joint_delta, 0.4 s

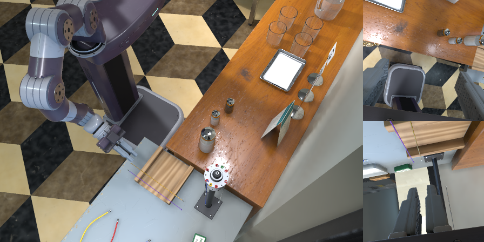R joints 66 55 50 98 -55 -72 -21, 337 -381 136, 87 -3 -50, 4 100 0, 12. L joints 24 8 -9 135 34 40 135, 378 239 443, 31 -26 -91, 3 -96 28, 94. Torso joints 849. Base. Camera 711 -598 1170, -26 37 -89, 84 54 -2

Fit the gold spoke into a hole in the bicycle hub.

R533527503483547617458500 L500500500500500499501500 B500500500
